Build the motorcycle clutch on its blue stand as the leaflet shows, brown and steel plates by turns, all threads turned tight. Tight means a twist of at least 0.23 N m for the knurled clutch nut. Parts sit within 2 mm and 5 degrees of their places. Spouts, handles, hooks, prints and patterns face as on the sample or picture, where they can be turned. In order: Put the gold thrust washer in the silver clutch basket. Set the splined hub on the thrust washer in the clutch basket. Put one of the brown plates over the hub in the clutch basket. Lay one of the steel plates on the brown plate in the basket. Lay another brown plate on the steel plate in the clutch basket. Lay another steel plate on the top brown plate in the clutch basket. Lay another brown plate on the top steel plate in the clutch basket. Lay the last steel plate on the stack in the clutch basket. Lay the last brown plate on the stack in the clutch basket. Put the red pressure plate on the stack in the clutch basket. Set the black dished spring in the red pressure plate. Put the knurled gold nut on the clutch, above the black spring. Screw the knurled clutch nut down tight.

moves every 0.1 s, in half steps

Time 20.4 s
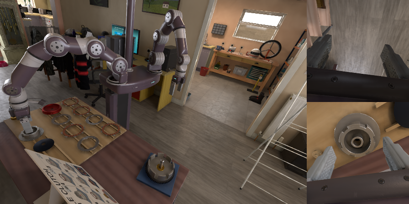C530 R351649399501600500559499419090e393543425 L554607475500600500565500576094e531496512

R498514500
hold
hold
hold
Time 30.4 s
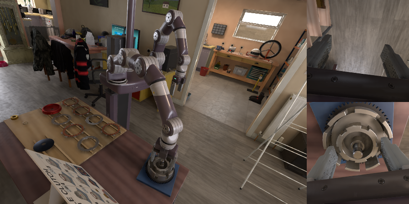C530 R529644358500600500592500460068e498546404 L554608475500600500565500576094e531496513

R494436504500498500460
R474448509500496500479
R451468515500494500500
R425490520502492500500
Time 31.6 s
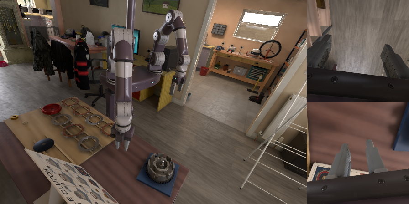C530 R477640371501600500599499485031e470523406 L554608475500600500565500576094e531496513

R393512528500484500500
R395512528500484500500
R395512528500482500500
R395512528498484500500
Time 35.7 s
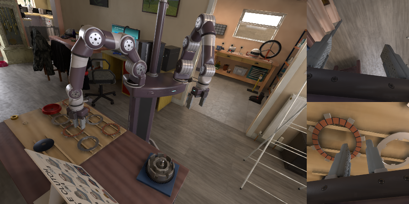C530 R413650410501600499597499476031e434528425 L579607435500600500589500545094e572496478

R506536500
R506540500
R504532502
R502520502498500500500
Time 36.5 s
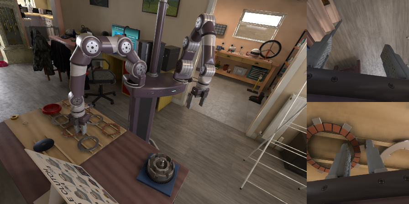C530 R414660409501600498597499476031e431536423 L579607435500600500589500545094e572496478

hold
hold
hold
hold
hold
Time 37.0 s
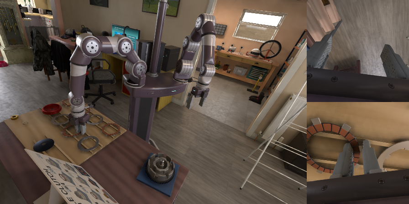C530 R414660409501600498597499476021e431536423 L579607435500600500589500545094e572496478

R500482502
R502464500
R508442498
R522428495
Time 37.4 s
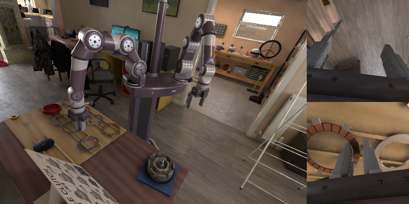C530 R415651409501600498597499476021e434530424 L579607435500600500589500545094e572496478

R547430483500502500500
R572444470
R592464461500504498500
R600480458
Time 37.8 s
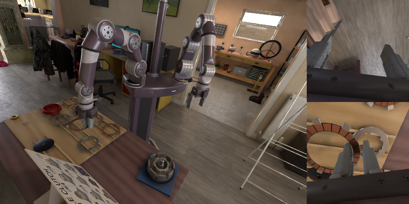C530 R431640402500600498596499473021e446519422 L579607435500600500589500545094e572496478

R602486458500504496500
R602488460
R602488460500504498500
R602488458500504498500
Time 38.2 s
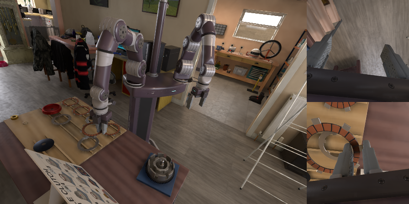C530 R452638392501600499596499470021e460516416 L579607435500600500589500545094e572496478

R602488458498504498500
R602488460498504498500
R602488460500504496500
R604488458500506496500
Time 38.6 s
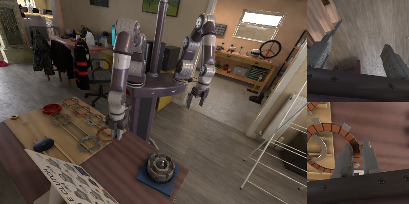C530 R473636383501600499594498467021e475515412 L579607435500600500589500545094e572496478

R604488458500506498500
R604488460
R604488458500504498500
R602488458500504500500
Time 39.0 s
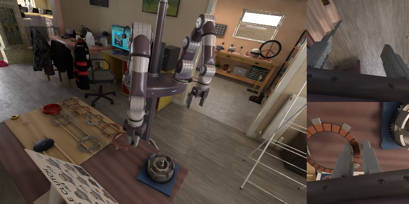C530 R495634373501600499593499464021e489516409 L579608435500600500589500545094e572496478

R602490460500504500500
R604492458498504500500
R604496458498504498500
R602498460
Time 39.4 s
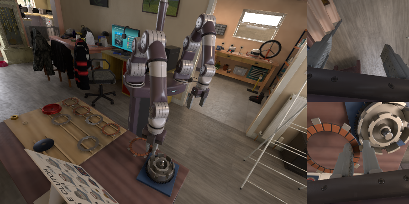C530 R517632363500600499592499461021e502520406 L579608435500600500589500545094e572496479

R602500458500502498500
R600500458
R588502465
R573506472
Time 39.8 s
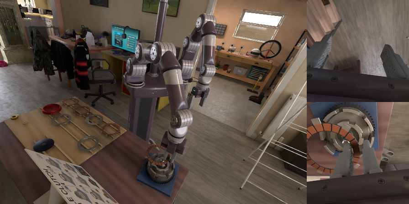C530 R536633354500600499592500460021e513529403 L580608435500600500589500545094e572496479

R545510483
R522512493
R508508498
hold
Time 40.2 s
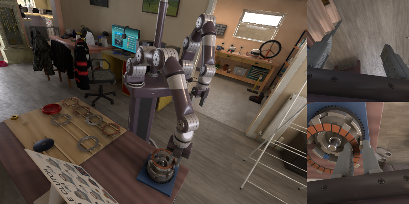C530 R541635352501600499592499460021e516534401 L579607435500600500589500545094e572496479

hold
hold
R498508504
R498518506
R498528504
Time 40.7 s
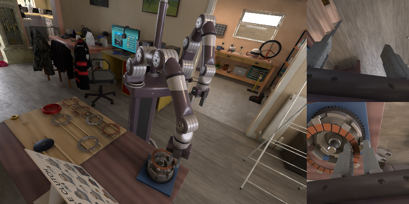C530 R541637353501600499592499460021e516535401 L580608435500600500589500545094e572496479

R498534502
R500528502498500500500
R500518502
R500508502
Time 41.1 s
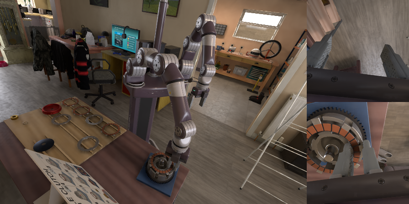C530 R541644353501600499592499460021e517539399 L580608435500600500589500545094e572496479

hold
hold
R498500502
R498502502
R498504502
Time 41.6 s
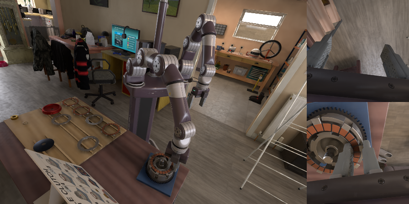C530 R541645353501600498592499460021e517540399 L580608435500600500589500545094e572496479

R500504502
hold
hold
hold
R498498502500500500510
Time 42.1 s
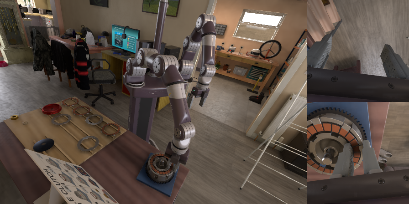C530 R541645353501600498592499460021e517541399 L580608435500600500589500545094e572496479

R498498502500500500509
hold
hold
hold
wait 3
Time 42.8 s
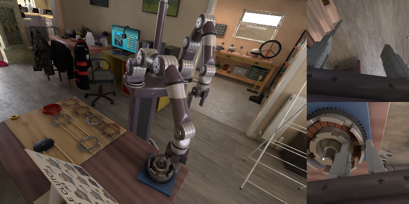C530 R541645353501600499592499460030e517541399 L580608435500600500589500545094e572496479

R500482502
R498464504
R494450506
R484448509
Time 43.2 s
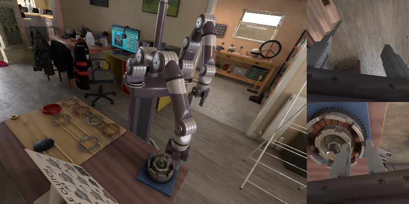C530 R540639353501600498592499460030e516536401 L580608435500600500589500545094e572496479

R461462518
R436482530500502500500
R416496539
R406502543502502500500
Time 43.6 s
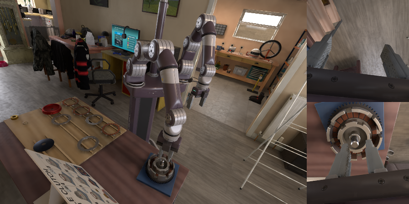C530 R528634359501600498591498460030e509526404 L580608435500600500589500545094e572496479

R404506545502504502500
R405508547
R403506548500504500500
R402506546502504500500
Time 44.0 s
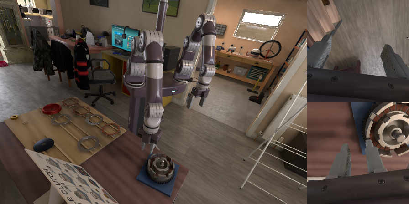C530 R507636369502600498590498457030e498520407 L580608435500600500589500545094e572496478

R402506546502504500500
R404508545
R404508545500504500500
R402506546
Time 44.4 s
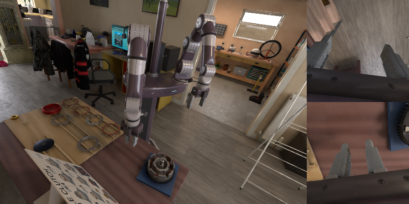C530 R487638379503600499589497455030e485517409 L579608435500600500589500545094e572496478

R403506548500504502500
R403508548500506502500
R404508545
R406506545500504502500
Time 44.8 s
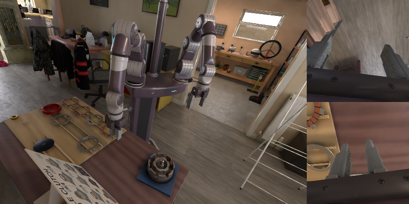C530 R466639389503600498588496452030e471517412 L579608435500600500589500545094e572496478

R406506545500504504500
R408506543502504504500
R410508543502504502500
R408508543500504502500
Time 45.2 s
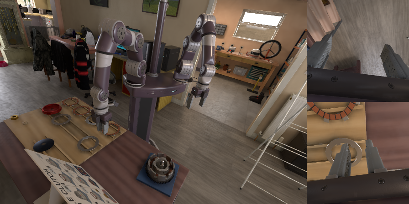C530 R447641398503600499586497449030e457518417 L579607435500600500589500545094e572496478

R406506545500504502500
R406506545500504502500
R404508545500504504500
R404508545500504504500
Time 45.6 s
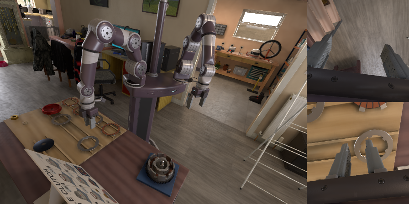C530 R427643407502600498585497447030e443520425 L579607435500600500589500545094e572496478

R403506548500504504500
R403506548502504504500
R402506546502504502500
R402508546502504502500
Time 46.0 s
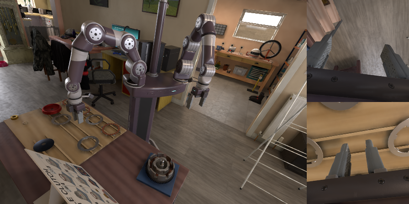C530 R406644417502600498583497444030e432524433 L579607435500600500589500545094e572496478

R404512545502504504500
R408516543
R420522539502502504500
R440528529
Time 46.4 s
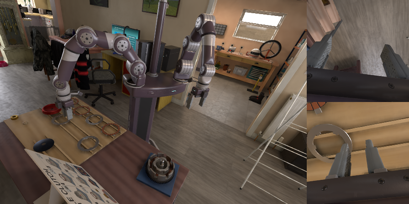C530 R387648427501600499582499443030e422532439 L579607435500600500589500545094e572496478

R467530516502500502500
R488526507
R498514502
hold
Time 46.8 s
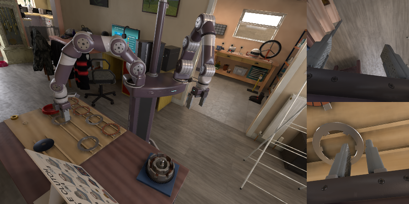C530 R383654429501600500582499443030e418537440 L579607435500600500589500545094e572496478

hold
hold
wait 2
R502500498
hold
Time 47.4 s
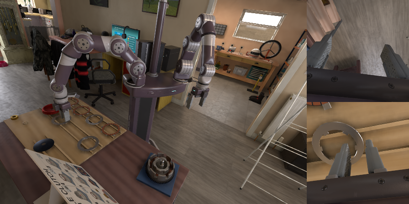C530 R383654428500600500582500443030e418538440 L579607435500600500589500545094e572496478

hold
hold
R502506502
R502516502
R502522500
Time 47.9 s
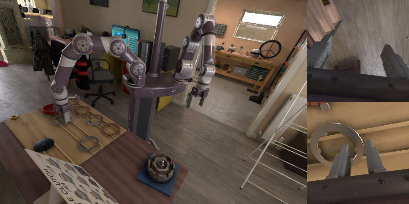C530 R383656428500600500582500443030e417539440 L579607435500600500589500545094e572496478

R502522500
R500516500
R500510502
R502504502
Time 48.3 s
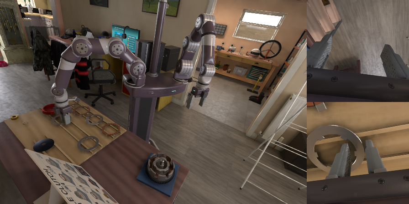C530 R383660428500600500582500443030e416543439 L579607435500600500589500545094e572496478

hold
hold
R502498500498500500470
hold
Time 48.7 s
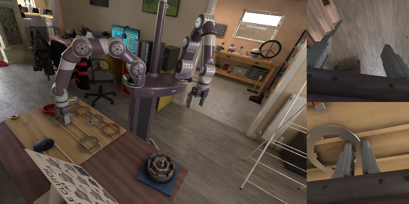C530 R383660428500600499582499442019e416543439 L579607435500600500589500545094e572496478

hold
hold
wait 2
R502482502
R502464502
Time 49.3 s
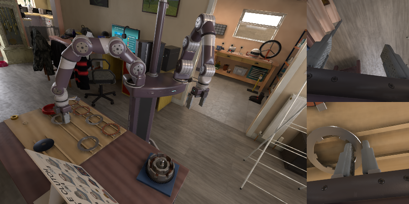C530 R383658428500600499582499443019e417542440 L579607435500600500589500545094e572496478

R508442498
R520428491
R547432481500498500500
R572446470500496498500
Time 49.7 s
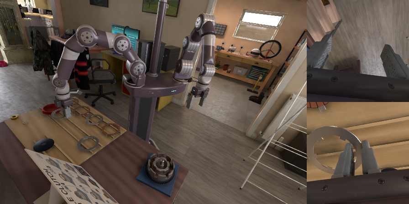C530 R390644425500600499582500443019e423529439 L579607435500600500589500545094e572496478

R590466461500494498500
R596482457500494498500
R602490456500494496500
R602490458498494496500
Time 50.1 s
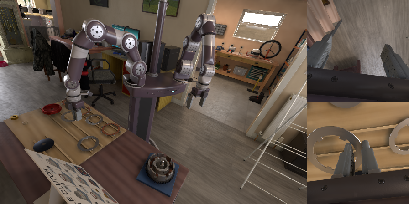C530 R410641416501600499585499447019e434521433 L579607435500600500589500545094e572496478

R602492458498494498500
R602492456500492498500
R602492456500492498500
R602492458500494498500
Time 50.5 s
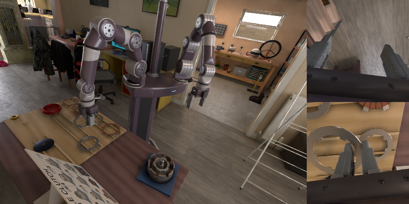C530 R432639406501600500587499451019e447517425 L579607435500600500589500545094e572496478

R600492458500494498500
R596492459500492498500
R594492459498492498500
R594490461498492498500
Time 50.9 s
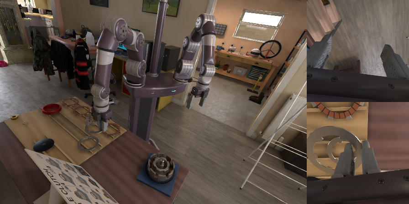C530 R452638397501600500590499456019e460515419 L579607435500600500589500545094e572496478

R596490461498492498500
R596492461498494498500
R598492458498494498500
R600492458500492498500
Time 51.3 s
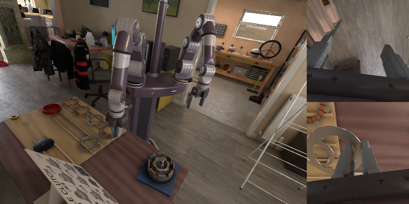C530 R472636387501600499592499461019e474514414 L579607435500600500589500545094e572496478

R602492458500492496500
R602492456498492496500
R602490456498492496500
R602490458498494496500
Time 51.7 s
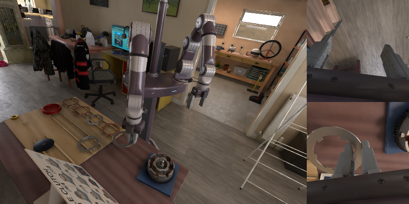C530 R493635377502600499594498466019e488516411 L579608435500600500589500545094e572496478

R602492458498494496500
R602494458500494494500
R602496456500494494500
R602498456500494496500
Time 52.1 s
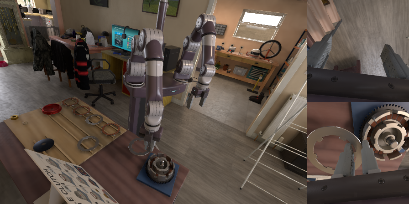C530 R515634368505600499595495470019e499519408 L579607435500600500589500545094e572496479

R602500458
R600502458498496498500
R592506461
R578514468
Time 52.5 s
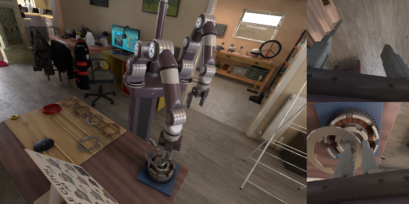C530 R535635358505600499596495473019e510527404 L580608435500600500589500545094e572496479

R551530479
R524540491
R508536498
R502522500
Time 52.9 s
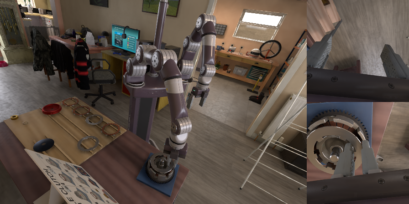C530 R540643356506600499596494472019e515536401 L580608435500600500589500545094e572496479

R500510502
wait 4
R498498502
hold
R498498504
